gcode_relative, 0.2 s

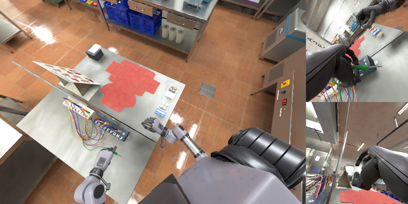R 333 -34 175, 73 63 -28, 44 -10 89, 8, tips 15 30 108, 22 63 109, 5 43 74, -11 40 66, -27 38 60. L 305 212 137, 31 -14 -94, -52 81 -29, 0, tips 14 -35 107, 22 -56 109, 5 -45 63, -12 -43 56, -28 -40 51. Base. Head -34 69. Camera 206 -31 861, 30 -20 -93, -57 -82 0

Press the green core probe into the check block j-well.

T1 G91 G1 X0.0 Y0.0 Z0.0 A0.0 B0.0 C0.0 S8.2
T2 G91 G1 X17.1 Y-21.6 Z10.3 A2.6 B-10.2 C-4.1 S0.0
T2 M100 (thumb) 0.5 -4.2 -3.2
T2 M100 (index) -1.0 4.0 -3.1
